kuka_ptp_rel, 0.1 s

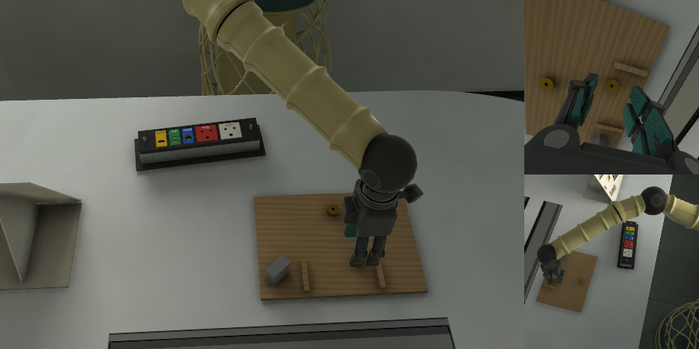R joints 108 17 53 57 123 75 -46, 981 -140 78, 1 0 -100, 97 -24 1, 50. Torso joints 780. Base. Camera 1429 -487 969, -58 20 -79, 29 96 2

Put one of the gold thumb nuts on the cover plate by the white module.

PTP_REL {A1 -0.23, A2 -0.06, A3 -0.02, A4 -0.02, A5 -0.08, A6 -0.20, A7 0.06}
